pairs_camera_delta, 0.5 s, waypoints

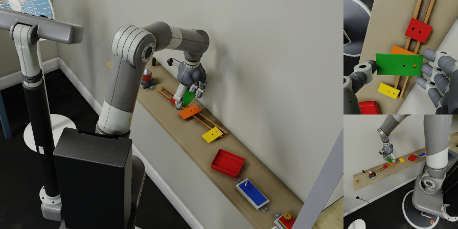R 62 -71 1861, -7 68 73, 55 -58 59, 84, tips 0 -57 176, 30 49 178, 0 50 178, -30 44 178. Base. Camera 2268, 8 -69 -72

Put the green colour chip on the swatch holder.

position x=+109 y=+122 z=-106 rotation rx=+2.2 ry=-22.2 rz=-23.0 grip=-15 thumb thumb_x=+0 thumb_y=+5 thumb_z=+0 index index_x=+0 index_y=-4 index_z=+0 middle middle_x=+0 middle_y=-5 middle_z=+0 ring ring_x=+0 ring_y=+0 ring_z=+0 | base forward=+0 left=+0 turn_left=+0.0
